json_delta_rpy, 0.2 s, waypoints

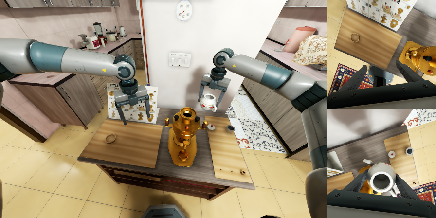R 644 -294 1093, 1 -1 -100, -60 -80 0, 94. L 521 114 1107, 0 0 -100, 38 -93 0, 108. Camera 140 -5 1521, 73 -3 -68, -4 -100 0

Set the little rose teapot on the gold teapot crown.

{"right": {"position": {"x": -28.1, "y": 54.0, "z": 41.9}, "rotation": {"roll": 0.2, "pitch": 0.5, "yaw": 25.8}, "grip": 0.66}, "left": {"position": {"x": -0.1, "y": 0.1, "z": 0.1}}}
